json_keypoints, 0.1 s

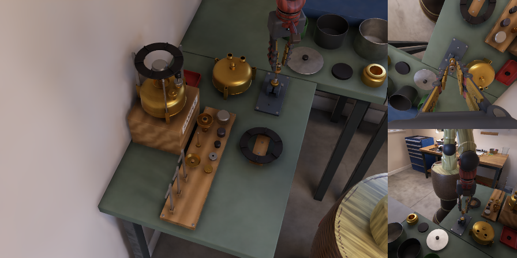R 578 -228 157, 0 0 -100, 56 83 0, 24. Camera 83 616 1162, 41 -40 -82, -71 -70 -2
{"arm": {"points": [578.5, -227.4, 277.5, 565.5, -246.0, 157.6, 590.4, -209.6, 157.4]}}

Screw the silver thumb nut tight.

{"arm": {"points": [578.7, -227.6, 277.1, 576.0, -250.0, 157.2, 580.5, -206.1, 157.0]}}
